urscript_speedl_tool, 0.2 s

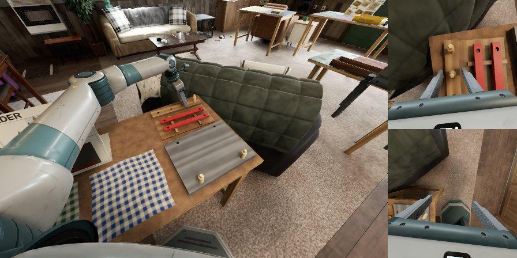R 494 310 280, 0 100 0, 44 0 -90, 128. L -67 534 706, 24 96 14, 50 0 -87, 58. Base. Head 9 48. Camera 1387, 0 75 67, 100 0 0

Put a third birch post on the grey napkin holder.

speedl(in_tool([0.000, 0.000, 0.000, 0.00, 0.00, 0.00]), a=5) # right
rq_move(0) # right
speedl(in_tool([-0.008, 0.000, 0.025, 0.00, 0.00, 0.00]), a=5) # left
rq_move(139) # left
set_base([0.000, 0.000, 0.00])
set_head([0.00, 0.00])
